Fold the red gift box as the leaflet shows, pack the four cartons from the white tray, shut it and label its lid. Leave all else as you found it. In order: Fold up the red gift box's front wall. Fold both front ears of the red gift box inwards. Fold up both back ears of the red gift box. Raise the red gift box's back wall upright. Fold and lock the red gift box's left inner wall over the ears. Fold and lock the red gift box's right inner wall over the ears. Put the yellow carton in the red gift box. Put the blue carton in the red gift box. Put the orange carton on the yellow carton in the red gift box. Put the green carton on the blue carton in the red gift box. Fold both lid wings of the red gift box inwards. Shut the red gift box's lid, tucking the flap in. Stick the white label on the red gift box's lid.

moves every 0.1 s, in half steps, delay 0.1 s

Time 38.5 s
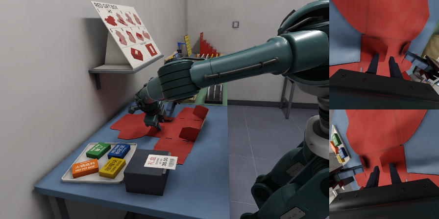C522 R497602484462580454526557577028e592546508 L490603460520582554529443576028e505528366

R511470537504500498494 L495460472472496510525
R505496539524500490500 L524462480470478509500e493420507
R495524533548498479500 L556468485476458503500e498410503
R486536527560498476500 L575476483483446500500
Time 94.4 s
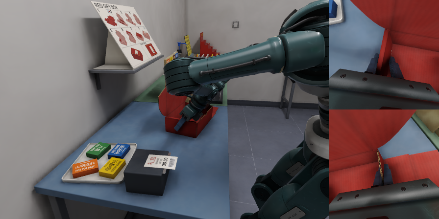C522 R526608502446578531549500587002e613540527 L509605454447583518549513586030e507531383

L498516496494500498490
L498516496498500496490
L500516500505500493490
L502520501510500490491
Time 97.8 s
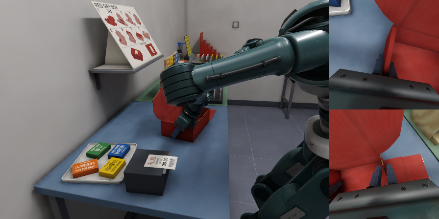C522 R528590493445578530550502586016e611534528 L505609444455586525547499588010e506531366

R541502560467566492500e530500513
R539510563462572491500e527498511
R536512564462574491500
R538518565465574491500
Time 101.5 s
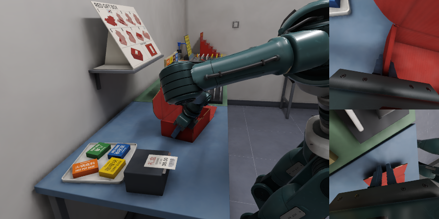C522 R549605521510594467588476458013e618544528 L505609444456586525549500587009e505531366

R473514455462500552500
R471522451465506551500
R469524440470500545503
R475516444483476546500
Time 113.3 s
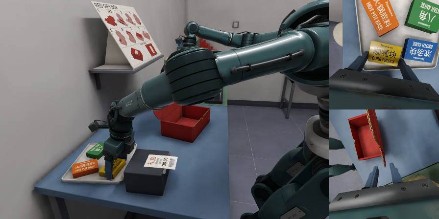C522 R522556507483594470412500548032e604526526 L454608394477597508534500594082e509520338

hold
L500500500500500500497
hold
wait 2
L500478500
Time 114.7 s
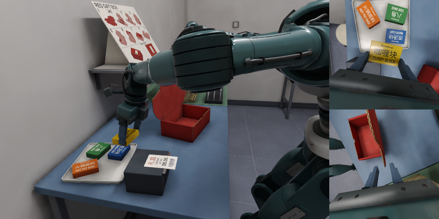C522 R522556507483594470412500548032e604526526 L469584403477597510540500592080e512513332

R500500500 L608500526500508500500e504496491
L606502536500508500500e494496508
L602502550501508498500e484498530
L590504566501508498500e476502554
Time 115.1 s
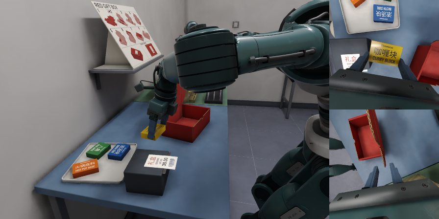C522 R522556507483594470412500548032e604525526 L492583409478597511545500589080e513512330

L578502580500508500500e466500581
L568502592500506500500e465502594
L560502597501504498500e470504608
L556506599e477504612
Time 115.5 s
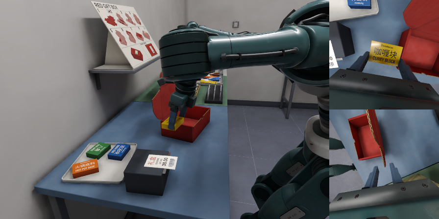C522 R522556507483594470412500548032e604526526 L508584426479597512549500587080e506512345

L556506599
L556510596
L551516588
L538522565
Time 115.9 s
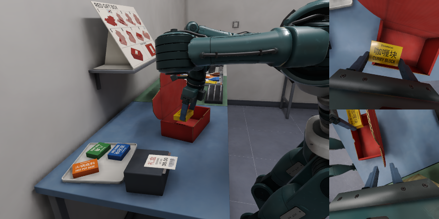C522 R522556507483594470412500548032e604526526 L519586447479597512550500587080e503514369

L520522538
L507514515
hold
hold
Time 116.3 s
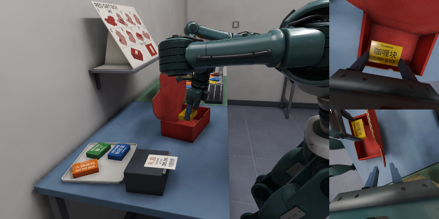C522 R522556507483594470412500548032e604526526 L523590454479597512550500587080e505518381

L500500500
L500504500
L500530500
L499556497e505524511
L499570497
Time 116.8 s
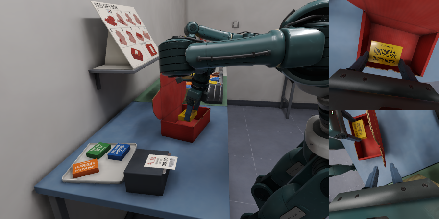C522 R522556507483594470412500548032e604526526 L523592454479597513550499587080e505519381

L499568497
L499554497
L501534498
L500518500
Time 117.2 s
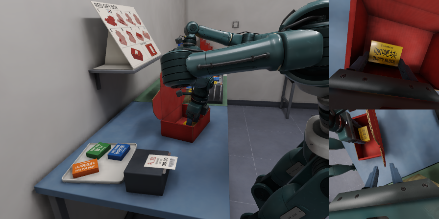C522 R522556507483594470412500548032e604526526 L523606453479597512550499587080e506526382

L500510500500502500508
hold
hold
hold
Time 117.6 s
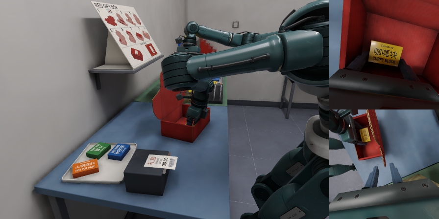C522 R522556507483594470412500548032e604526526 L523608453480597513550499586088e506528382

hold
hold
L501470503
L504438505e494464501
L505404503e492446497
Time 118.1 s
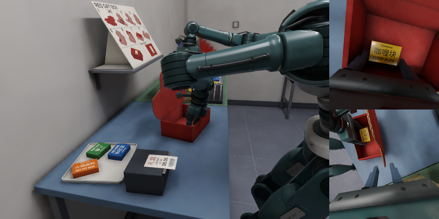C522 R522556507483594470412500548032e604526526 L523604454479597513550499586088e506527382

L502390494e491440484
Re500500500 L480398469e490442454
Re500500500 L457422442500498500503e490452423
L434462419500494500500e494476399
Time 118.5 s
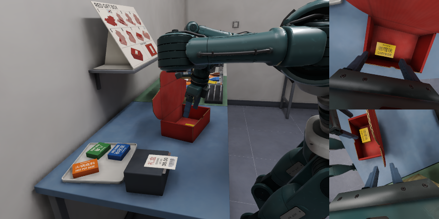C522 R522556507483594470412500548032e604526526 L521584450479597513550499586088e504515377

L422492408500492500500e503490389
L418510403498490499500
L418512403498490499500
L413512407499490502500
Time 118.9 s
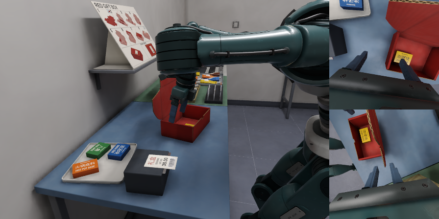C522 R522556507483594470412500548032e604526526 L505582431479597512545499589091e504512355

L408514415499488502500
L396514443500488500500
L385514473500488500500e499500497
L379518500499490502500e489498531
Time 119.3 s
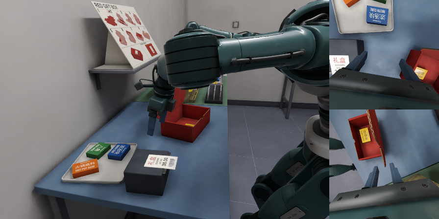C522 R522556507483594470412500548032e604526526 L485584416478597510538499593091e509513339

L381524515499490502500
L391544515500490500500
L406560506500490500500
L434558501499492502500
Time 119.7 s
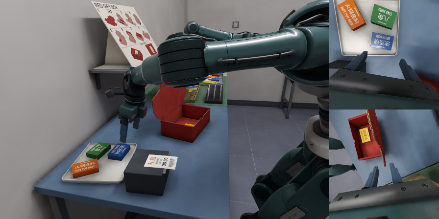C522 R522556507483594470412500548032e604526526 L461592418478597508531499595091e506515348

L461540500
L483520500
L494506501502498501500
hold
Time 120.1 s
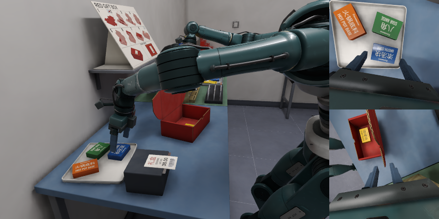C522 R522556507483594470412500548032e604526526 L453599418477597507528500596091e505520354

hold
hold
hold
L496518499500502500497
L490534500
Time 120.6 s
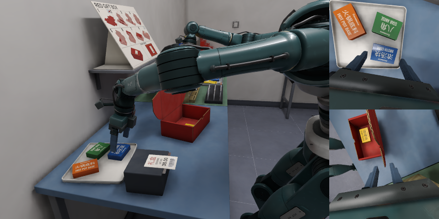C522 R522556507483594470412500548032e604526526 L453599418476597507527499596091e505520354

L492542502498502499500
L494534501
L499524502
L499514502
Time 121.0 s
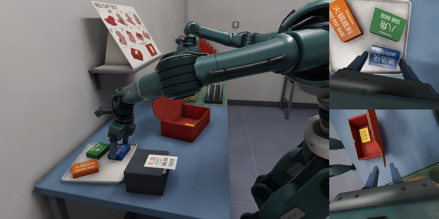C522 R522556507483594470412500548032e604526526 L452607418477597507529500596088e505524357

hold
L500502500
hold
L500500500500500500497
hold
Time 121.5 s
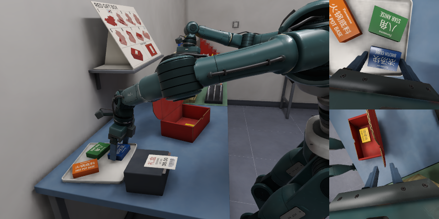C522 R522556507483594470412500548032e604526526 L452608418477597507529500596088e505525358

L500500500500500500497
hold
L500500500500500500497
hold
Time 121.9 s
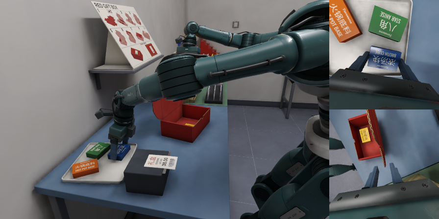C522 R522556507483594470412500548032e604526526 L452608418477597507529500596082e505525358

L500500500500500500497
hold
L500500500500500500497
hold
L500500500500500500497
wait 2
L501478498e500482490
L504452498e497470486
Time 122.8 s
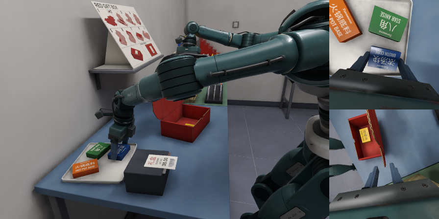C522 R522556507483594470412500548032e604526526 L452608418477597507529500596078e505525358

L516420501502502501500e500458468
L534404504500506500500e504450459
L564414502500508500500
L589436500500510500500
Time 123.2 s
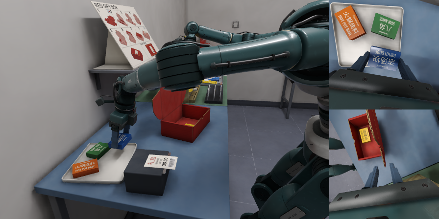C522 R522557507483594470412500548032e604526526 L455594418477597508530500595078e505517352

L607464488500510500500
L612480482500510500500
L614492496499510497500
L609496521501510498500e499496497
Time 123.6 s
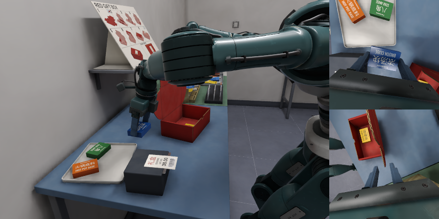C522 R522556507483594470412500548032e604526526 L476584416477597509537500593078e508513340

L590500559500510500500e486494541
L570502589500510500500e475500580
L556504606498512499500e475502604
L549502609499510497500e480502610
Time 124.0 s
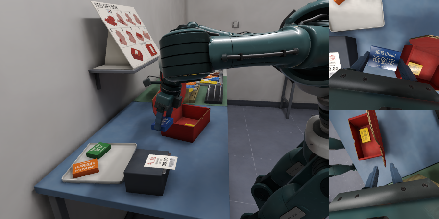C522 R522556507483594470412500548032e604526526 L495584426477597511544500590078e506512347

L545502611501508498500e489504611
L545502611500506500500e497506614
L545504611500504500500e508508612
L546504609e517512611
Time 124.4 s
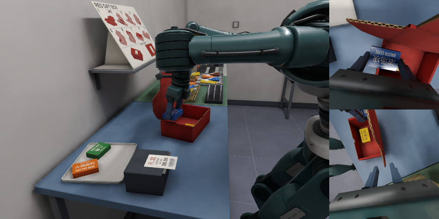C522 R522556507483594470412500548032e604526526 L505585449479597512549500587078e503513371

L546508606e525514609
L544516598e530516598
L532522570
L521522541
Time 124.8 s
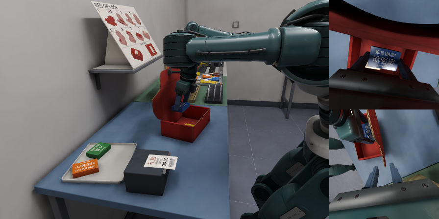C522 R522557507483594470412500548032e604526526 L515587472479597512550500587078e508516394

L509514516
L502506504
hold
hold
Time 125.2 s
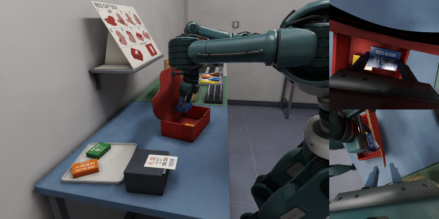C522 R522556507483594470412500548032e604526526 L518590477479597512550500587078e511518400

L498530499
L497560501
L498576499
L497570501
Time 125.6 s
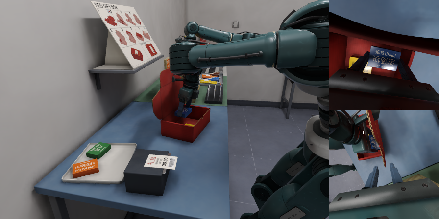C522 R522556507483594470412500548032e604526526 L517598477479597512550500587078e511522400

L498554499e508524506
L500534500
L500518500
L501512498500500500508
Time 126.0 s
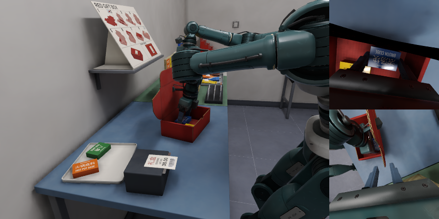C522 R522556507483594470412500548032e604526526 L517608477479597512550500587078e513528402

hold
hold
hold
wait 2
L498470499
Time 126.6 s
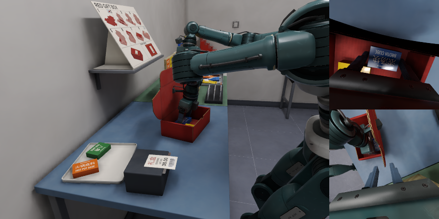C522 R522556507483594470412500548032e604526526 L517609477479597512550500587086e513529402

L498438496
L499404494
L501388488e481436475
L488396460e476434457
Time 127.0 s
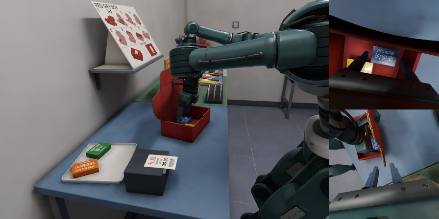C522 R522556507483594470412500548032e604526526 L517597476479597512550500587086e511523399

L474420429
L460458402
L452490390
Re502500501 L448508385e485494381
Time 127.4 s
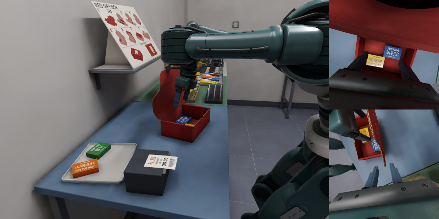C522 R522556507483594470412500548032e604526526 L512580463479597513550500587086e505512385

L449510383e493496379
L449510383e503500379
L448510385500498500479e512502383
L445512385499486504500e522502394
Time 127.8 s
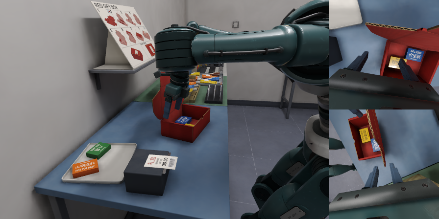C522 R522556507483594470412500548032e604525527 L501582439479597513550499587086e504512359

L440510389500472507500e525504406
L428510400499464509500e525504425
L412510413499462509500e520502446
L398512430500460510500e512502472
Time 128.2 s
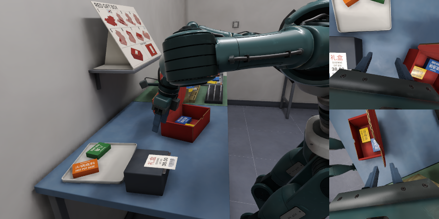C522 R522556507483594470412500548032e604526526 L488584416473596509535501594065e509513338

L389512443500460510500
L385512453500462510500
L381512458500462510500
L381518462500462510500
